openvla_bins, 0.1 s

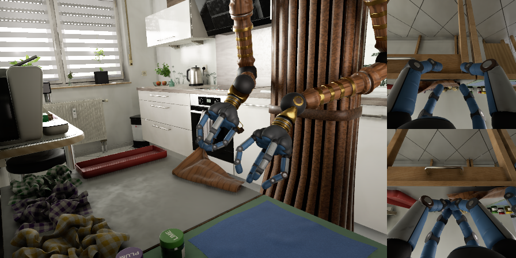R 42 62 933, -53 81 -25, 0 -30 -96, 8, tips 0 -15 176, 7 -2 173, 0 13 174, -10 1 174. L 186 146 818, -53 81 -25, 85 50 -16, 68, tips 0 43 179, 44 0 179, 0 -44 179, -44 0 179. Base. Camera 1100, -5 -97 -22

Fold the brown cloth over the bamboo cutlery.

129 126 129 128 128 128 0 128 128 128 128 128 128 128 128 128 128 128 128 128 128 128 128 128 128 89 128 128 128 128 128 128 128 128 128 128 128 128 128 128 128
